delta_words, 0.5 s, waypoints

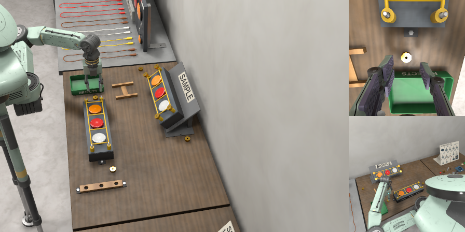R -305 1340 1561, 0 100 -1, -97 -1 -22, 45. Base. Camera 1423, 4 70 72, 100 -6 0

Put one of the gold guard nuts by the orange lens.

R down 63 away 2 tipaway 0 B500500500
